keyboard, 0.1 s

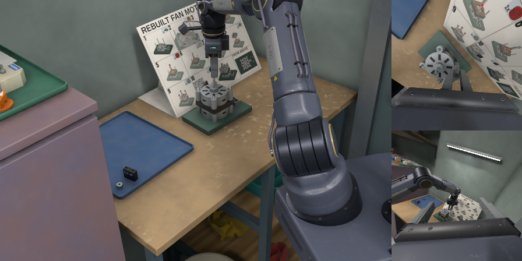R 431 368 1162, -95 7 32, 27 -39 88, 110. L 20 722 1330, -1 100 0, 5 0 100, 16. Base. Camera 857, -3 58 82, 100 5 0

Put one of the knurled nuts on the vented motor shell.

L> a1 f2 s1 x7
